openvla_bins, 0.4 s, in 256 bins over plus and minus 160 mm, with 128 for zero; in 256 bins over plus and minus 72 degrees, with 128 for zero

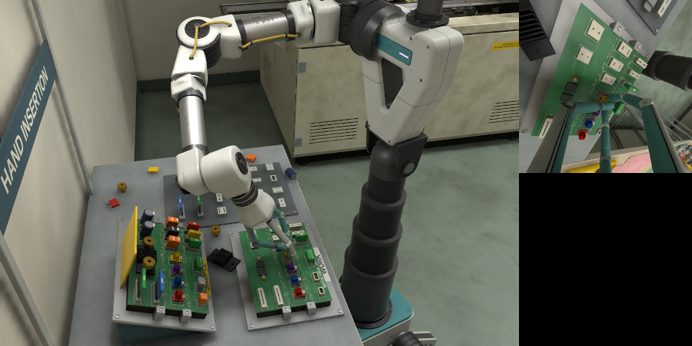R 63 184 1123, 45 66 60, 88 -44 -17, 10, tips 0 13 191, 10 5 201, -9 5 201. Base. Camera 892, -1 -79 -61

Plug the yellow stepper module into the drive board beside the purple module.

125 132 131 131 139 114 0 128 128 128 128 128 128 128 128 128 128 128 128
